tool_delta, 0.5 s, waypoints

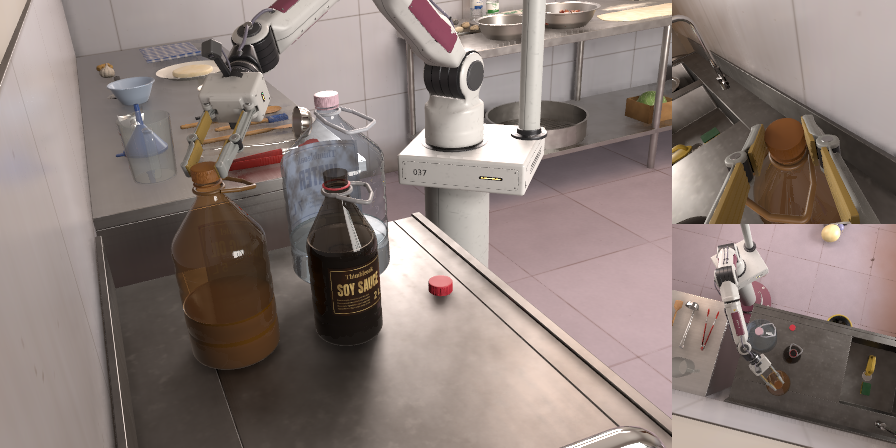R -225 348 956, -23 42 -88, -97 0 25, 42. Camera 674, -4 44 90, 100 8 0

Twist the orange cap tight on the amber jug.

R496498503455499521487
